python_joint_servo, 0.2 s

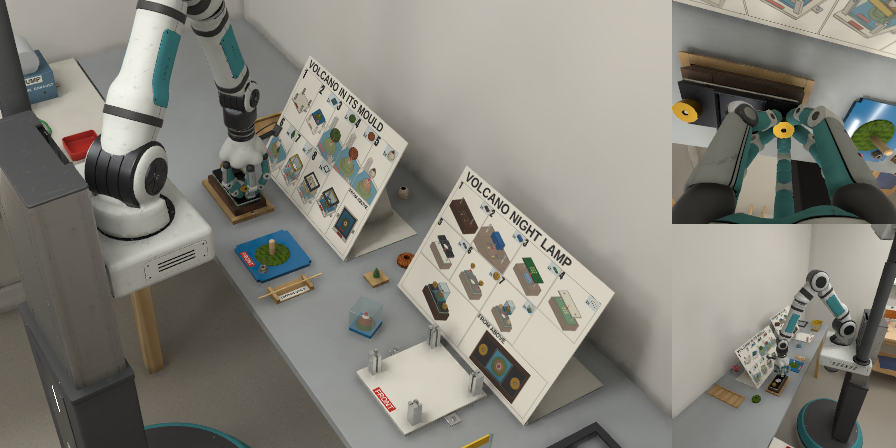R joints -33 31 127 0 22 169, 400 220 923, 0 0 -100, -72 -70 0, 19, tips 0 -18 146, 17 -5 147, 11 14 146, -10 14 146, -17 -5 147. Torso joints 785. Base. Camera -352 -1268 2196, 43 64 -64, 83 -55 0
arm.servo_j([-0.573, 0.537, 2.217, -0.001, 0.388, 2.943])
arm.gripper.move(0.019)
arm.move_thumb(0.000, -0.018, 0.146)
arm.move_index(0.017, -0.005, 0.147)
arm.move_middle(0.011, 0.014, 0.146)
arm.move_ring(-0.010, 0.014, 0.146)
arm.move_little(-0.017, -0.005, 0.147)
torso.move(0.785)
base.move(0.000, 0.000, 0.000)

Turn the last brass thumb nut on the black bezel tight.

arm.servo_j([-0.573, 0.534, 2.222, 0.007, 0.379, 2.919])
arm.gripper.move(0.005)
arm.move_thumb(0.000, -0.015, 0.145)
arm.move_index(0.013, -0.005, 0.145)
arm.move_middle(0.008, 0.012, 0.144)
arm.move_ring(-0.008, 0.011, 0.144)
arm.move_little(-0.012, -0.005, 0.145)
